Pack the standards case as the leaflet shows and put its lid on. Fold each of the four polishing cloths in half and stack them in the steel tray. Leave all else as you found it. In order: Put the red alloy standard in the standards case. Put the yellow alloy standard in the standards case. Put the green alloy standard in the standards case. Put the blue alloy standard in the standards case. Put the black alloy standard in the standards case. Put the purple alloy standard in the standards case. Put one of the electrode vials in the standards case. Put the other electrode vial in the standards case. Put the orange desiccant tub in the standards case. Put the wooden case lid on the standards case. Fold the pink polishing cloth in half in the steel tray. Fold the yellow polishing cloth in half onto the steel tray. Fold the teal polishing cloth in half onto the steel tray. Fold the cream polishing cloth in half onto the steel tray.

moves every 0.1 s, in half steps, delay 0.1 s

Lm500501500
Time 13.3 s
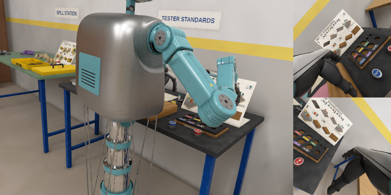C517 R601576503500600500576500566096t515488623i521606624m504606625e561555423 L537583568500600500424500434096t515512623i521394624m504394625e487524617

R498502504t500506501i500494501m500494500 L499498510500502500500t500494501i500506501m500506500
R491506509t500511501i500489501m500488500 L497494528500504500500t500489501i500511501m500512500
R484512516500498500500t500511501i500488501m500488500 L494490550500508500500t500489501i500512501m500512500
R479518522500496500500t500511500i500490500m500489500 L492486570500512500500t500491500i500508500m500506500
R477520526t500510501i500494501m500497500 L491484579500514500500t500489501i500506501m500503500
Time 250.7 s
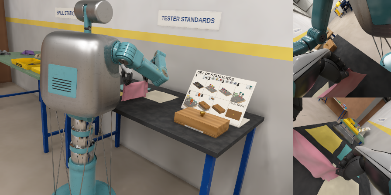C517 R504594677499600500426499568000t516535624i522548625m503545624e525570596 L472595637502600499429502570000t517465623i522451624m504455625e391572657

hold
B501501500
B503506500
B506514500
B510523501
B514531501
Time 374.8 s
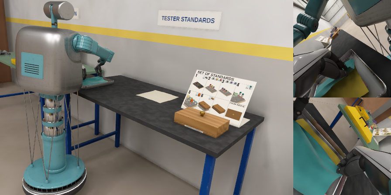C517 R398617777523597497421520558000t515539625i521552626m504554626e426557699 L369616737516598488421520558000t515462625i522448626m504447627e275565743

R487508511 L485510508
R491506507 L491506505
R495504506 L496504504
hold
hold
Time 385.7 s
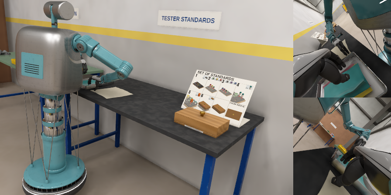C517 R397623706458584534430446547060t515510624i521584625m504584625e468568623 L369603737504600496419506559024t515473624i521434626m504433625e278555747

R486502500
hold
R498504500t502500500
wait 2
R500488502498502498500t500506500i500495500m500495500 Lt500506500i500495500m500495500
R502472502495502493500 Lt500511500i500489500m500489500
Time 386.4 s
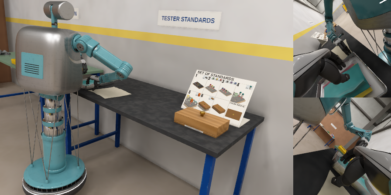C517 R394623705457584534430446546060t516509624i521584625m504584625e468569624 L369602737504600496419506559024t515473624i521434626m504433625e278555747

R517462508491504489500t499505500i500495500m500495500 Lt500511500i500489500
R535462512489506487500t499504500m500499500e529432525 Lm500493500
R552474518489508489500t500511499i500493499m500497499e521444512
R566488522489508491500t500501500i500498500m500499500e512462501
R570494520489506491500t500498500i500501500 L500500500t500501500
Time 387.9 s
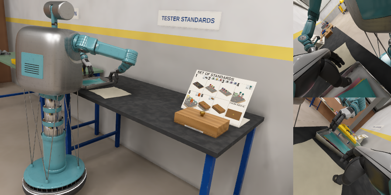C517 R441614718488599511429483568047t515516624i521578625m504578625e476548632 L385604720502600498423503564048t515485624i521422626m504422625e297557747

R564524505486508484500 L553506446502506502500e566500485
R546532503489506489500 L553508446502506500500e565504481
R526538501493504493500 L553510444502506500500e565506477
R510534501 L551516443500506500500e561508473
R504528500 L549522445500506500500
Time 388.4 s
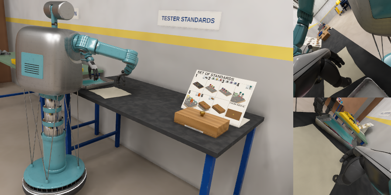C517 R455621719499600500432499574047t515516624i521578625m504578625e476549636 L400607705500600499427501569048t515485624i521422626m504422625e315557743

R500516500 L548524447500506498500
L546528447500506498500
L542534448500506500500
L539538454500504500500
L530542465500502498500
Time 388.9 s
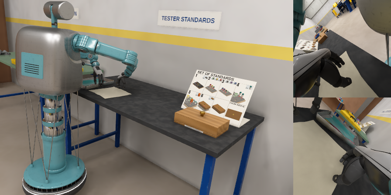C517 R455625719500600500432500574047t515516624i521578625m504578625e475550637 L413614691500600499431500573048t515485624i521422626m504422625e331561733

L521544476
L514538485
L511528491
L504516496
hold
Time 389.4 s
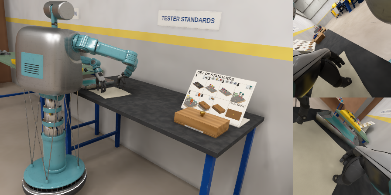C517 R455625719500600500432500574047t515516624i521578625m504578625e475550637 L419624685500600499432501573048t515485624i521422626m504422625e336567725

hold
hold
R500502500 L500502502500502500500
R498506500 L498504504
R498508502500502500500 L496506504500502500500
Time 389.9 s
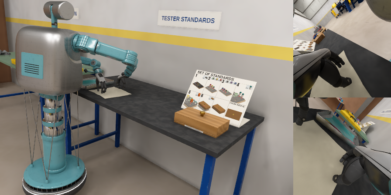C517 R455625719500600500432500574047t515516624i521578625m504578625e475550637 L419625685501600499432501574048t515485624i521422626m504422625e336567725

R498510502500504500500 L495510506500504500500
R498512500 L495512506
R498512500 L498512504
R500508500 L498510502
R500506500
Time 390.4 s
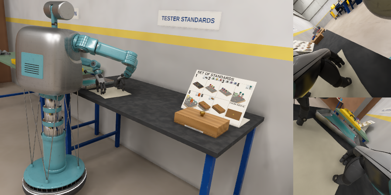C517 R455628719500600500434500575047t515516624i521578625m504578625e475552638 L418628686501600499434501575048t515485624i521422626m504422625e336568725

L500502500
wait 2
Rt500502500i500497500m500498500 Lt500497500i500504500m500503500
Rt500508500i500492500m500492500 Lt500491500i500509500m500509500
Rt500512500i500488500m500488500 Lt500488500i500513500m500512500
Rt500511500i500490500m500488500 Lt500496499i500504499m500501499
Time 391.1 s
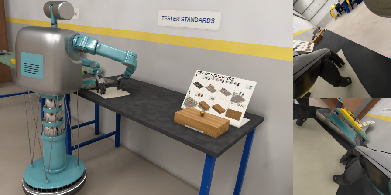C517 R455628719500600500434500575044t515517624i521576625m504577625e475552638 L417628686501600499434501575043t515482624i521424626m504425625e336569724

Rt500508499i500495499m500497499 Lt501486497i500511497m500504498
Rt501519495i500489497m500495498 Lt502477493i499517495m500507497
Rt502527491i499484495m500493497 Lt502475493i499518495m500510498
hold
Rt502514495i500491497m500494499 Li500506498m500505499
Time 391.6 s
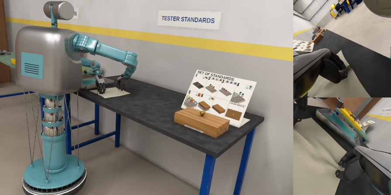C517 R455628719500600500434500575010t515537621i521559623m504565624e475552638 L417628686501600499434501575003t516458620i520443622m504436623e336569724

Rt501507498i500494498 Lt500495498i500505499m500503500
Rt501503500i500496500 Lt500500501i500503500m500501501
Rt500500501i500498500m500499500 Lt500502502i500502501
Rt500497502i500499501m500499501 Lt499504502i501500501m500499502
Rt500496502i500500501m500500501 Lt499504502m500500501
Rt500495502i500501501 Lt499504502
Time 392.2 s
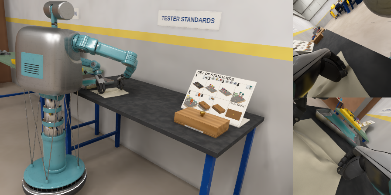C517 R455628719500600500434500575003t516541621i521557623m504561623e475552638 L417628686501600499434501575003t516459622i520443624m504440624e336569724

Rm500500501 Lt500504502i500499501
Rt499497502i500501501 Lt500503501m500500501
Rt499497501i500502501 Lt500509501i500492501m500494501
Lt500509501
Ri500501500
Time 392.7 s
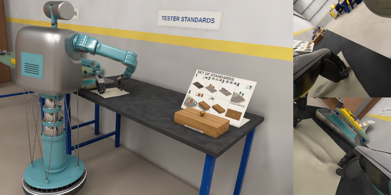C517 R455628719500600500434500575007t516536623i521558625m504560625e475552638 L417628686501600499434501575014t515467624i521439625m504437625e336569724

Lt500505500
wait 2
Rt500498501
hold
Rt500504500i500497500m500498500
Rt501512496i500491497m500496498
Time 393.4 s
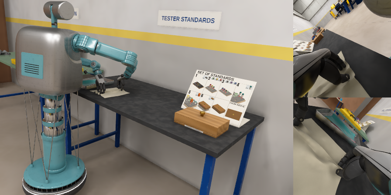C517 R455628719500600500434500575009t515536624i521558625m504560625e475552638 L417628686501600499434501575023t515473624i521435625m504434625e336569724

Rt502521492i499486495m500493497 Lt499501501i500499501
R500500500t502521491i499486494m500492497
hold
hold
Rt503520491i500486494 Lt499500500i500498500
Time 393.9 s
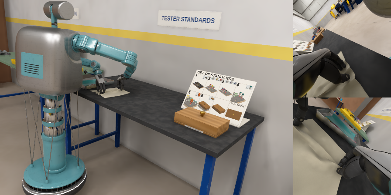C517 R455628719500600500434500575001t515540623i520555624m504557624e475552638 L417628686501600499434501575023t515473625i521435626m504434625e336569724

Rt503521491m501493497
hold
hold
Ri498485494
hold
hold
Rm500493497
Rt502522490
hold
hold
hold
Lt500499500
Rm500493497
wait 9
Li499500500
Lt500499499
hold
hold
Li501500500
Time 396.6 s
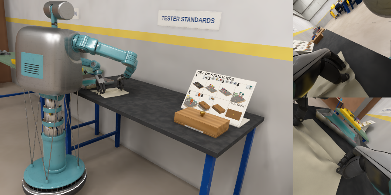C517 R455628719500600500434500575001t516540623i522554625m504556624e475552638 L417628686501600499434501575021t515471624i521435625m504434625e336569724

Lt500501501
hold
hold
hold
hold
hold
hold
Lt499502500
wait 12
Lt500502500
hold
hold
hold
hold
hold
hold
hold
L500500500t500500501
hold
hold
L500500500
hold
Lt500500499
hold
hold
hold
hold
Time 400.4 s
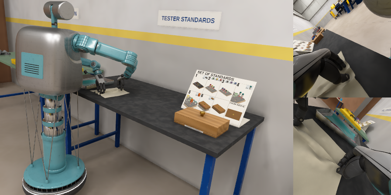C517 R455628719500600500434500575001t516540623i522554625m504556624e475552638 L417628686501600499434501575022t515472624i521435625m504434625e336569724

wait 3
L500498500t500506500i500494500m500494500
L500494500t500512500i500488500m500488500
L500492500t500512500i500488500m500488500
L500494502
L500496502
hold
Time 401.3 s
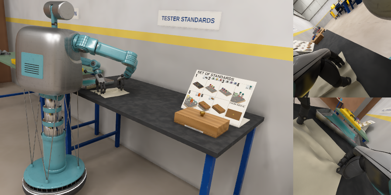C517 R455628719500600500434500575001t516540623i522554625m504556624e475552638 L417627686501600499434501575047t515484624i521422625m504422625e335568725

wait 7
L500502500
L500504502
L499508506
L499508506
L497506506
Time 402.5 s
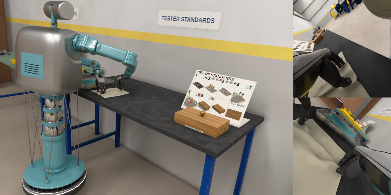C517 R455628719500600500434500575001t516540623i522554625m504556624e475552638 L417627686501600499434501575048t515485624i521422625m504421625e335568725

L498506504
hold
L500502500
Lt501501501
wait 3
Lt501495500i500505500m500505500
hold
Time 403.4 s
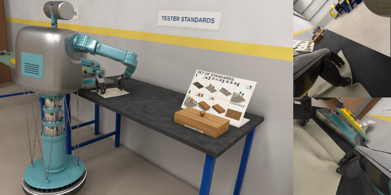C517 R455628719500600500434500575001t516540623i522554625m504556624e475552638 L417628687501600499434501575048t515484625i521422625m504421625e335569725

Lt500495500i500505500m500505500
Lt500494500i500505500m500505500
Li500505500m500505500
Lt500494500i500505500m500505500
Lt500493499i500506500m500505500
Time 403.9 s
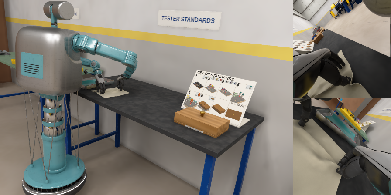C517 R455628719500600500434500575001t516540623i521554625m504556624e475552638 L417628687500600500434501575038t515481625i521429626m504429625e335569725

Lt501492499i500506500m500505500
Lt501493499i500506500m500505500
Lt500494500i500507500m500505500
Li500508499m500505500
Lt500496500i500504499m500505500
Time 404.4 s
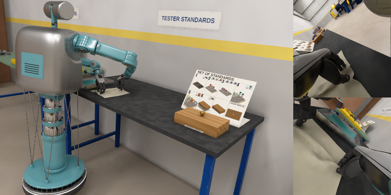C517 R455628719500600500434500575001t516540623i522554625m504556624e475552638 L417628687501600499434501575023t515473624i521433626m504437625e335569725

Lt500495500m500505500
Lt500495500m500505500
Lt500494500m500505500
Lt500493500m500505500
Lt500493499m500506500
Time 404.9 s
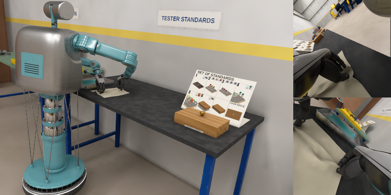C517 R455628719500600500434500575001t516540623i521554625m504556624e475552638 L417628687501600499434501575014t515470625i521437626m504444626e335569725

Lt500498499m500506500
Lm500506500
Lt500490498i499504499m500502499
Lt501480494i499510497m501503497
Lt503472490i499515495m501506495
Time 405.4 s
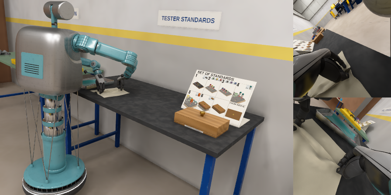C517 R455628719500600500434500575001t516540623i521554625m504556624e475552638 L417628687500600500434501575008t515468625i521438625m504451626e335569725

Lt503474489i499514495m501507496
hold
hold
Lm500509495
hold
hold
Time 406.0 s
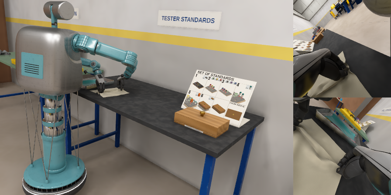C517 R455628719500600500434500575001t516540623i521554625m504556624e475552638 L417628687501600499434501575000t515460624i520444624m504450625e335569725

Lt503476489i500511495
Lm502509495
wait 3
Lm500510495
hold
hold
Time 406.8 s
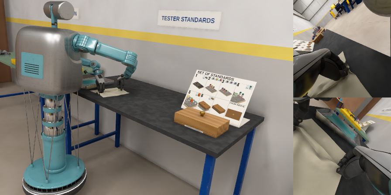C517 R455628719500600500434500575001t516540623i521554625m504556624e475552638 L417628687501600499434501575000t515460623i521444624m504449625e335569725

hold
hold
R502492500 L500494498
R502484502 L500486498
R502474502 L498474500
R502466502 L498466500
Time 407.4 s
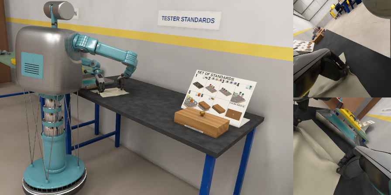C517 R455627719500600500434500575001t516540623i521554625m504556624e475551638 L417627687501600499434501575000t515460623i520445623m503449626e335568725

R502462502e505478494 L498464498
R502464500 L500464498
R500464500 L500464500
R500464500 L498464500
R500464502 L500464500
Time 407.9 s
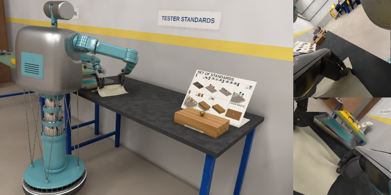C517 R455617719500600500434500575001t516540623i522554625m504556624e476547636 L417617687501600499434501575000t515460623i520445623m503449626e335564728

R500464502 L500464500
R502466500 L500466500
R502466500 L500464500
R500464502m500493497 L500464500
R498466504 L500466502
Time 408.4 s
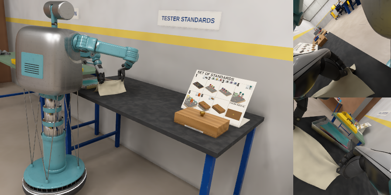C517 R455607720500600500434500575001t516540623i522554625m504556624e477544634 L417608687501600499434501575000t515460623i520445623m503449626e335560730

R495466509500498500500i498485493 L497468506500498500500
R492468513500496500500 L497470510500496500500
R490470521500494500500 L496470514500494500500e496470518
R489472525500494500500 L496472514500494500500e496460520
R489476523500494500500 L496476514500494500500e494468515
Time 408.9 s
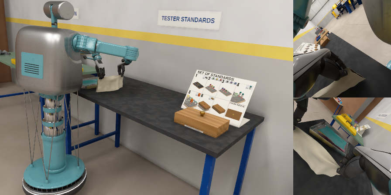C517 R454598723500600500432500573001t515540623i519555624m504556624e477542637 L416599689501600500432501573000t515460623i520445623m503449626e335554733

R490478521500494500500 L497478512498494500500
R492484515 L497482508500496500500
R495488511500496500500 L497488506500496502500
hold
hold
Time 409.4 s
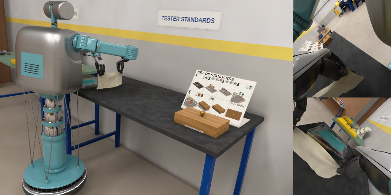C517 R451593727500600500428500570001t515540623i519555624m504556624e476542642 L415593692500600499428501570000t515460623i520445623m503449626e333549736

hold
hold
hold
hold
hold
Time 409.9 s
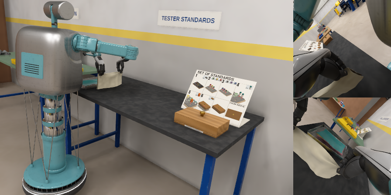C517 R451593727500600500428500569001t515540623i519555624m504556624e476542642 L415593692500600499428501570000t515460623i520445623m503449626e333549736

hold
hold
hold
hold
hold
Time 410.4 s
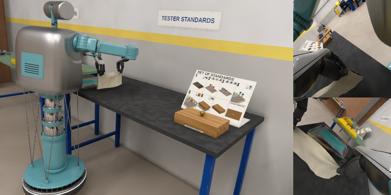C517 R451593727500600500428500569001t515540623i519555624m504556624e476542642 L415593692500600499428501570000t515460623i520445623m503449626e333549736

hold
hold
hold
hold
hold
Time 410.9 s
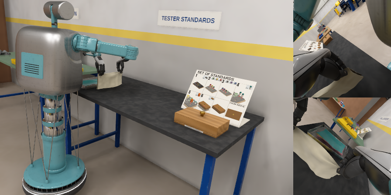C517 R451593727500600500428500569001t515540623i519555624m504556624e476542642 L415593692500600499428501570000t515460623i520445623m503449626e333549736

hold
hold
hold
R495502509500498496500 L497502506498498498500
R488504521501496492500 L492504513498496496500
R478506532501494490500e494496536 L487506523496494496500
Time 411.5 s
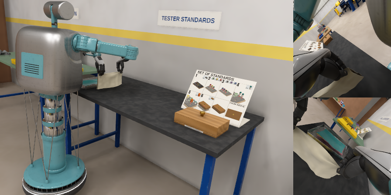C517 R451593728501600500428500569001t515540623i519555624m504556624e476542643 L415594692501600499428501569000t515460623i520445623m503449626e332549736

R474508537499492490500 L483510528494492495500
R473508541499490490500 L482510532493490493500
R471510543499490490500 L482508532493490493500
R471508541499492488500 L482508532493492493500
R471508539499492488500 L480508532495494493500
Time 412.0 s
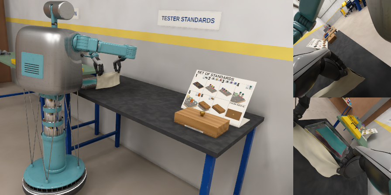C517 R444596738510600500423508563001t515540623i519555624m504556624e473542655 L411596700507600494423509563000t515460623i520445623m503449626e323553741

R471506539499494488500 L478508532495494493500
R469504539497494488500 L478506532493494491500
R470504537497494490500 L476506532493494491500
R470506535497496492500 L475506529495496493500
R468504533498498496500e475494543 L473504529496498498500
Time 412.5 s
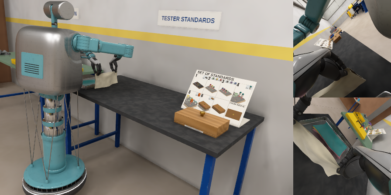C517 R436597748520598499420517558000t515539623i519554624m504555624e467542669 L406597708515598489421518558000t515460623i520445623m503449626e311558744

R466502530498498498500 L471504527
R467502528 L467504526
R467504526 L465504524500500500500
R467506524 L465504524e463496508
R469506525 L467506524
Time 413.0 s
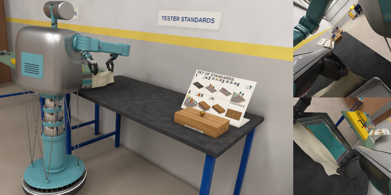C517 R427598756523597497420520556000t515539623i519554624m504555624e460542679 L398598716516598488420521557000t515460623i520445623m503449626e301560746

R471506523 L471506523
R474504519 L474504519
R480502514 L480502514
R487502511 L487502509
L493502505
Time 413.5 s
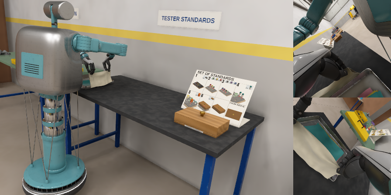C517 R420599762523597497420520556000t515539623i519554624m504555624e455543685 L390600721516598487420521557000t515460623i520445623m503449626e294560746

hold
R500500500
hold
hold
R495504506 L494504503
R491508509 L489508507
